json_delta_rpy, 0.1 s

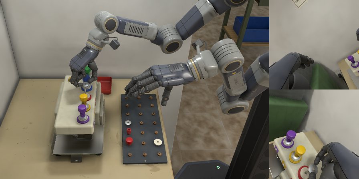R 642 -53 1002, -5 9 -99, 90 43 -1, 10, tips 18 29 107, 18 63 108, 6 45 63, -10 42 56, -22 42 51. L 467 192 1137, 47 0 -88, -88 -1 -47, 96, tips 15 12 123, 21 -106 124, 4 -106 125, -13 -107 122, -28 -104 102. Base. Camera 610 819 1661, -13 -78 -62, -99 14 4

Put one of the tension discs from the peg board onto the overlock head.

{"right": {"position": {"x": 0.7, "y": 0.3, "z": -2.5}, "grip": 0.00}}
